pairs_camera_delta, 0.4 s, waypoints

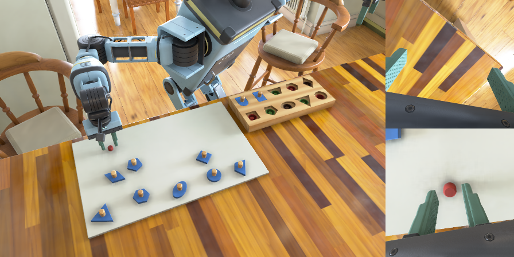R -288 54 1044, 0 67 74, -91 31 -28, 33. L 705 -461 1234, 0 67 74, 68 -54 49, 110. Base. Camera 853, 0 -67 -74

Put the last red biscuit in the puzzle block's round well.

R: position x=+0 y=+5 z=+6 rotation rx=-0.1 ry=+0.0 rz=+0.0 | L: position x=+0 y=+0 z=+0 | base forward=+0 left=+0 turn_left=+0.0
